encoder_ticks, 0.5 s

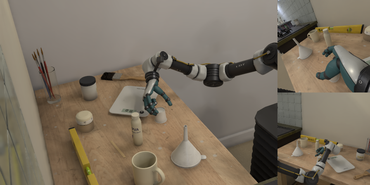R joints 40 49 89 103 -89 15, 521 -308 84, -28 76 -59, 94 34 0, 71, tips 15 4 124, 24 90 125, 6 90 125, -10 41 66, -21 39 60. Torso joints 251. Camera 1012 818 920, -28 -81 -52, -92 37 -8
2505,2605,3057,3219,1038,2217,71,15,4,124,24,90,125,6,90,125,-10,41,66,-21,39,60,251

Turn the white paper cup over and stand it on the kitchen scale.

2504,2643,3050,3220,1054,2208,61,15,9,124,24,85,125,6,85,125,-10,40,66,-20,39,60,251
